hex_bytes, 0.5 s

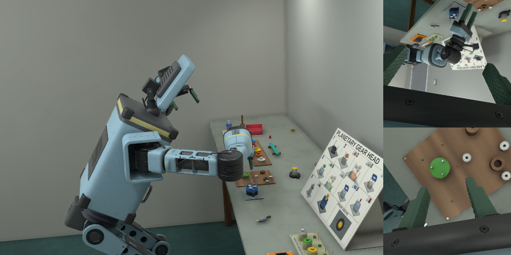R 183 766 1872, 15 90 41, 93 1 -36, 52. L -64 492 2051, 44 62 -65, 87 -11 48, 110. Base. Camera 1645, -2 29 96, 100 8 0

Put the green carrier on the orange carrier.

8D27768E181D7F17CB871800800800800800800000800800800
